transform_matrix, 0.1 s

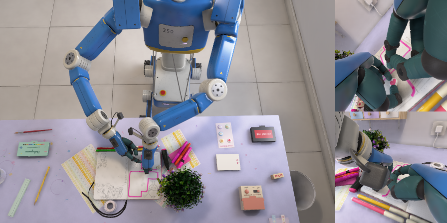R 624 -151 44, -12 66 -75, 99 17 0, 0, tips 33 78 95, 29 110 121, 6 40 64. L 682 -93 5, 0 6 -100, -100 -2 -1, 6, tips 18 -32 106, 18 -61 107, 6 -44 68. Base. Camera 907 -18 1210, -37 0 -93, -5 100 2
right matrix: -0.125 0.985 -0.117 0.624 0.735 0.171 0.657 -0.151 0.667 -0.004 -0.745 0.044; gripper: 0.000; thumb: 0.033 0.078 0.095; index: 0.029 0.110 0.121; middle: 0.006 0.040 0.064
left matrix: 0.019 -1.000 0.004 0.682 -0.998 -0.019 0.055 -0.093 -0.055 -0.005 -0.998 0.005; gripper: 0.006; thumb: 0.018 -0.032 0.106; index: 0.018 -0.061 0.107; middle: 0.006 -0.044 0.068
base: 0.000 0.000 0.000

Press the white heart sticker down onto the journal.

right matrix: -0.125 0.985 -0.117 0.624 0.735 0.171 0.657 -0.150 0.667 -0.004 -0.745 0.044; thumb: 0.033 0.079 0.094
left matrix: 0.019 -1.000 0.005 0.682 -0.998 -0.019 0.055 -0.093 -0.055 -0.006 -0.998 0.005; gripper: 0.004; thumb: 0.018 -0.033 0.106; index: 0.019 -0.059 0.106
